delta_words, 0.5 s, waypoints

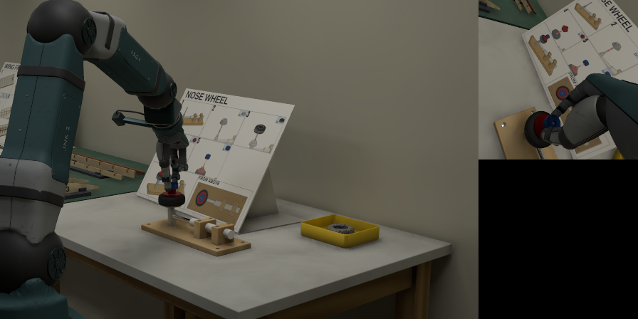R -136 359 1641, 0 100 0, 32 0 95, 10, tips 16 28 125, 16 63 126, 7 44 72. Base. Camera 1314, 0 18 98, 100 -2 0

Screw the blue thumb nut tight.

R right 0 tipaway 0 open 6t490497499i510503500m500500499 B500500500
